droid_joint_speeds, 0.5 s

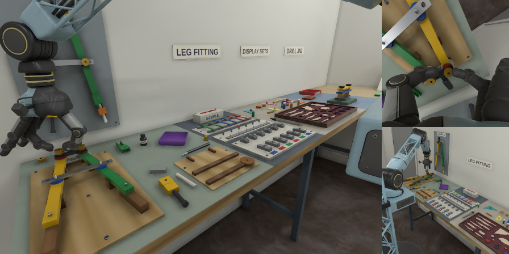R joints -24 58 19 67 -19 57 -4, 770 474 71, 2 1 -100, 66 75 2, 27, tips 0 -27 158, 30 123 159, 0 24 160, -30 122 160. Torso joints 490. Camera 140 532 297, 71 -63 -33, -67 -74 -4

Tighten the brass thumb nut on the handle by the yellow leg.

[0.18, 0.12, 0.35, -0.12, -0.30, 0.14, -1.53, 0.82, 0.000, 0.000, 0.000, 0.000, 0.000, 0.000, 0.000, 0.000, 0.000, 0.000, -0.002, 0.002, 0.000]
